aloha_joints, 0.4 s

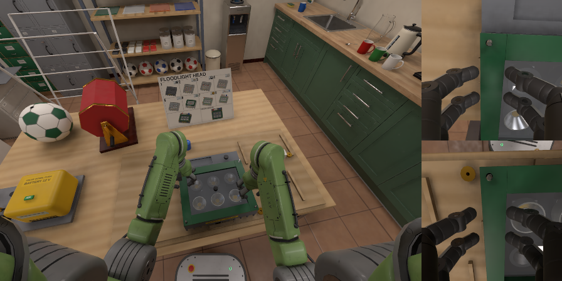R joints -7 -46 78 81 119 149 25, 373 -159 123, 0 0 -100, -21 98 0, 35, tips 18 -26 146, 18 25 146, -18 25 146, -18 -25 146. L joints -14 -35 79 68 122 145 -122, 414 117 123, 0 0 -100, 22 -98 0, 30, tips 19 23 145, 18 -23 145, -18 -23 145, -18 24 146. Torso joints 803. Base. Head 0 52. Camera 107 0 784, 62 0 -78, 0 -100 0
[-0.236, -0.614, 1.378, 1.185, 2.128, 2.538, -2.131, 0.24, 0.019, 0.023, 0.145, 0.018, -0.023, 0.145, -0.018, -0.023, 0.145, -0.018, 0.024, 0.146, -0.128, -0.796, 1.357, 1.411, 2.085, 2.594, 0.434, 0.28, 0.018, -0.026, 0.146, 0.018, 0.025, 0.146, -0.018, 0.025, 0.146, -0.018, -0.025, 0.146, 0.803, 0.000, 0.000, 0.000, 0.002, 0.901]

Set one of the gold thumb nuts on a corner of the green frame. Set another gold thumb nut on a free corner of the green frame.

[-0.164, -0.381, 1.361, 1.001, 2.070, 2.609, -2.033, 0.28, 0.019, 0.025, 0.146, 0.018, -0.025, 0.146, -0.018, -0.025, 0.147, -0.018, 0.025, 0.147, -0.005, -0.463, 1.343, 1.089, 2.089, 2.589, 0.314, 0.28, 0.018, -0.026, 0.146, 0.018, 0.026, 0.146, -0.018, 0.026, 0.147, -0.018, -0.026, 0.147, 0.803, 0.000, 0.000, 0.000, 0.002, 0.901]
